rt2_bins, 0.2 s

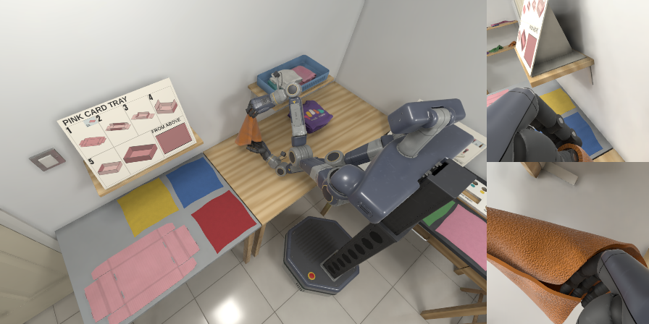R 632 214 154, 58 78 25, 80 -60 3, 34, tips 15 22 124, 21 71 125, 4 71 125, -13 71 122, -28 74 109. L 657 201 390, 49 16 -86, -11 -96 -24, 0, tips 13 -38 125, 21 -50 126, 4 -50 126, -13 -47 122, -27 -49 110. Base. Camera -64 766 1225, 47 -35 -81, -57 -82 2

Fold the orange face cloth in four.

0 128 128 128 128 128 128 164 128 128 128 128 128 128 128 128 128 128 128 128 128 128 128 128 128 127 128 128 128 255 128 128 128 128 128 128 128 128 128 128 128 128 128 128 128 128 128 128
